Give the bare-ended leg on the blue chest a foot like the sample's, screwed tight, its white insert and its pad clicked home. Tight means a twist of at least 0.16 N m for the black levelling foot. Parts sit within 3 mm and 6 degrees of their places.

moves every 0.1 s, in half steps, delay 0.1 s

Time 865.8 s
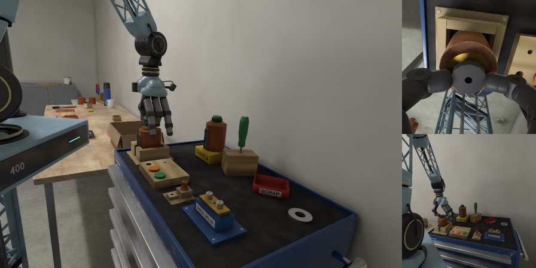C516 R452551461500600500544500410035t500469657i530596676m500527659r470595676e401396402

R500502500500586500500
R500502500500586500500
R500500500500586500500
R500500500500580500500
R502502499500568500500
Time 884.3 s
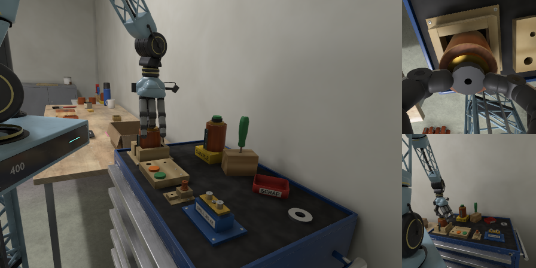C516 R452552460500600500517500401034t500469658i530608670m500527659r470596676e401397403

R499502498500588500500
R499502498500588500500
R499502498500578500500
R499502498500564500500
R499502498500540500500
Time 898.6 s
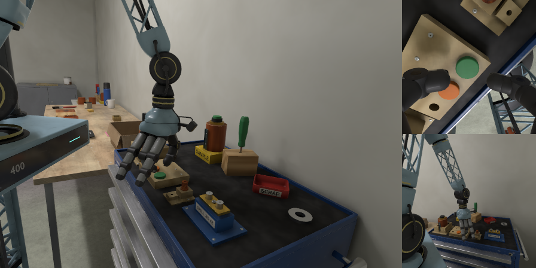C516 R471571408498600497458496409043t500465658i530624657m500532660r470624657e418401401

R499526498
R500518500
R498512501
hold
hold
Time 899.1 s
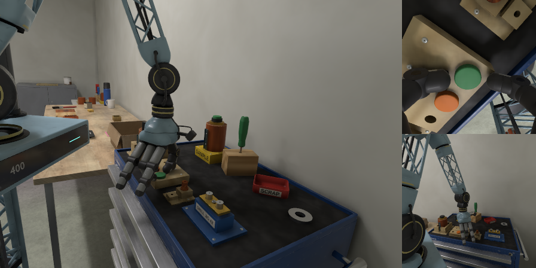C516 R471575408499600497458497409042t500466657i530624657m500532660r470624657e422402403

Rt500502500m500498500
Rt500506500m500495500
hold
Rt500505501m500495500
Rm500495500
Rt500502501m500495500
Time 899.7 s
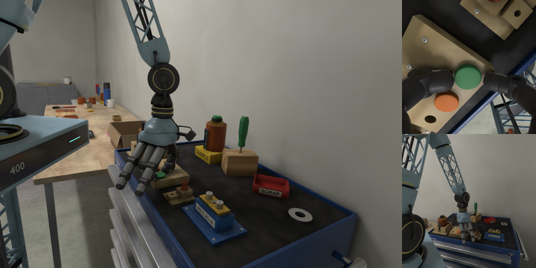C516 R471575408499600497458497409032t500471657i530624657m500526660r470624657e422402403

Rt500503500m500495500
Rt500499500m500499500
Rt500501499i500498501m500496498r500498502
Ri500496504r500494505
Rt500503499i500494505m500495498r500493506
Ri500493506r500492506
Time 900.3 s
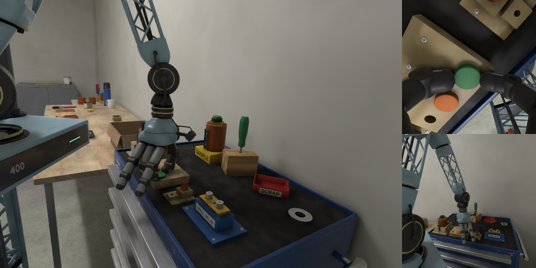C516 R471575408499600497458497409028t500471657i530621660m500523660r470620661e422402403

Rr500494505
R502500499i500495503r500495504
R502498499i500497502
R502494499t500503500i500497502
R500490500
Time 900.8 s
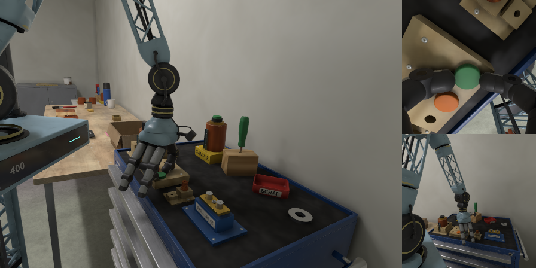C516 R471575408498600497458496409026t500472657i530614665m500522659r470613666e422402403

R500486500t500503500m500495499
R499480503t500504499i500497502r500498501
R495468515t500505498i500496503m500494498
R489456532500498500500t500506498i500495503m500492497r500496502
R478444558i500495503m500491496r500495503
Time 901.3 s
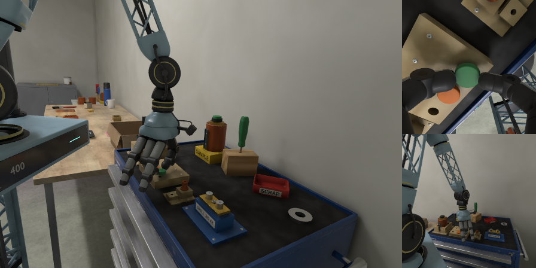C516 R471569410499600497458496409025t500473658i530610668m500521660r470611667e414399401

R470436581t500507497i500495503m500490496r500493504
R465432598502500499500i500494503m500489496r500493504
R463430603t500508496i500494503m500488495r500493504
R462434605503498501500t500509496i500494503r500494503
R461438608i500494503m500487494r500494503
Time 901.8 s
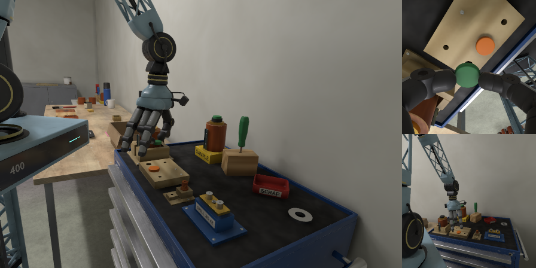C516 R462552433500600497459497409025t500473658i530602673m500521661r470602673e398395395

R461450608
R461464603i500496502r500496502
R470488583503498501500
R482506557
R491510527
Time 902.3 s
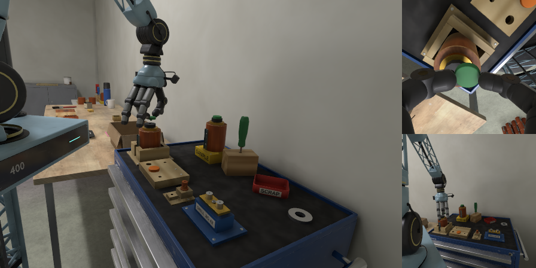C516 R453543458500600498460498408025t500473658i530596675m500521661r470596676e395395399

R497504508
hold
Ri500498501r500499501
hold
hold
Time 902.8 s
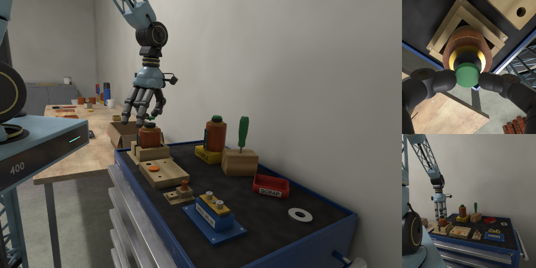C516 R452544460499600498460498408025t500473658i530595676m500521661r470595676e395395400

R499502498504500499500
R499506498507500497500
R501508497507500495500
R501510497505500496500
R499508498504500499500
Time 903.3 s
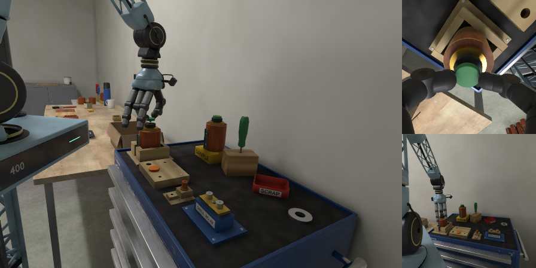C516 R452545460502600503460503408025t500473658i530594676m500521661r470595677e395395398

hold
hold
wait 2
R498500501
R498502501
R498506501
